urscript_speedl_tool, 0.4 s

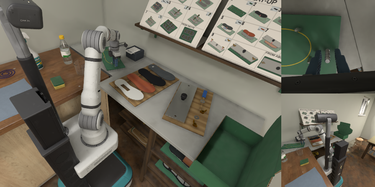R -144 672 1054, 1 100 0, 52 0 -86, 27. Base. Camera 711, 6 68 73, 100 -8 0

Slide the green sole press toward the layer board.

speedl(in_tool([0.000, -0.002, 0.002, 0.00, 0.00, 0.00]), a=5)
rq_move(255)
set_base([0.000, 0.000, 0.000])
